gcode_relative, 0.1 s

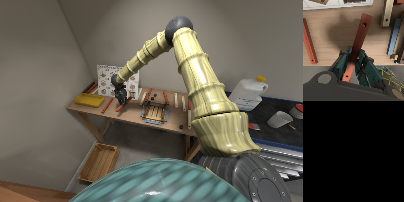R 790 -113 104, 1 0 -100, -85 -53 -1, 21. Base. Head -27 46. Camera 122 -38 782, 62 -32 -72, -45 -89 0

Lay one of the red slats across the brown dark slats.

G91 G1 X-16.0 Y-11.4 Z15.5 A0.1 B0.0 C-6.0 S0.3
